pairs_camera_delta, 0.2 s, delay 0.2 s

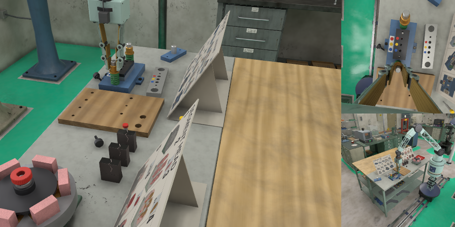R -210 -188 1252, -2 83 56, 97 15 -17, 28. Base. Camera 1515, 2 -83 -56

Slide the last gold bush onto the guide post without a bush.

position x=+0 y=+2 z=+1 rotation rx=+0.1 ry=+0.1 rz=-0.1 grip=+12
